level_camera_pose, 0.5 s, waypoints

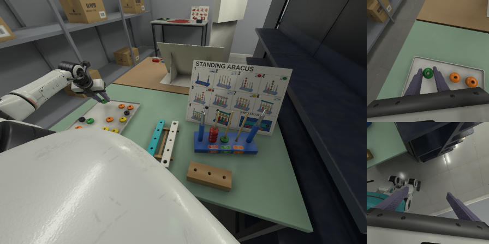R 366 206 -200, 0 100 0, 70 0 -72, 128. L -456 440 640, -9 86 50, 99 0 17, 35. Base. Head 46 44. Camera 493, 0 69 72, 100 0 0
R592551200500600500570500428128 L386610410491586550599500517035 B500500500 E500500

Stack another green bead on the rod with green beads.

L429596393491587549598501517000
